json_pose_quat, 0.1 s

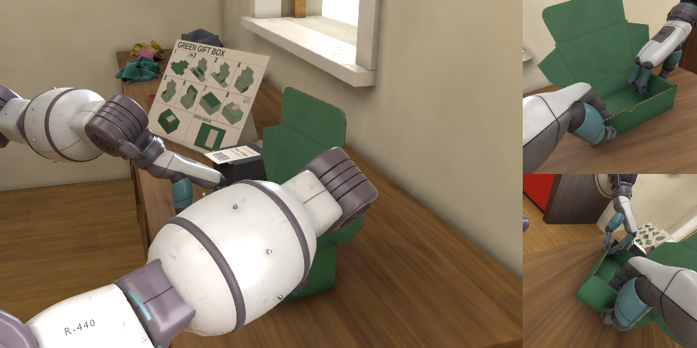R 676 -122 39, 12 12 -99, -15 98 10, 32, tips 22 34 152, 30 87 154, 6 86 154. L 582 33 51, 8 -26 -96, -100 -7 -7, 0, tips 21 -50 153, 28 -67 154, 5 -66 154. Base. Camera 407 -845 535, 28 88 -38, 95 -30 -1
{"right": {"position": [0.676, -0.122, 0.039], "rotation": [0.063, -0.073, 0.994, 0.054], "gripper": 0.032, "thumb": [0.022, 0.034, 0.152], "index": [0.030, 0.087, 0.154], "middle": [0.006, 0.086, 0.154]}, "left": {"position": [0.582, 0.033, 0.051], "rotation": [0.066, 0.721, -0.679, 0.120], "gripper": 0.000, "thumb": [0.021, -0.050, 0.153], "index": [0.028, -0.067, 0.154], "middle": [0.005, -0.066, 0.154]}, "base": [0.000, 0.000, 0.000]}

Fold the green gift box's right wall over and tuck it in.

{"right": {"position": [0.678, -0.125, 0.036], "rotation": [0.065, -0.072, 0.994, 0.044], "gripper": 0.020, "thumb": [0.022, 0.042, 0.151], "index": [0.030, 0.080, 0.153], "middle": [0.006, 0.084, 0.154]}, "left": {"position": [0.581, 0.034, 0.045], "rotation": [0.069, 0.721, -0.679, 0.117], "thumb": [0.022, -0.077, 0.141], "index": [0.029, -0.047, 0.145], "middle": [0.007, -0.057, 0.150]}}
